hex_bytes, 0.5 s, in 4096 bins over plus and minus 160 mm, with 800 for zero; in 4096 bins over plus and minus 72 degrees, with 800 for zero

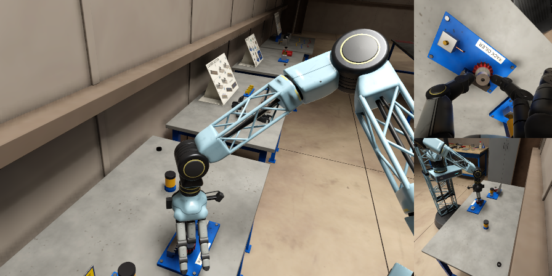R -16 691 625, 0 100 0, 22 0 -98, 35, tips 0 -31 176, 30 124 157, 0 28 178, -30 124 157. Base. Camera 773, 3 49 87, 100 -6 0

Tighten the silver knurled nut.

80F800806800801949D7A8008397F58008008008007C07F58007F380D800800800
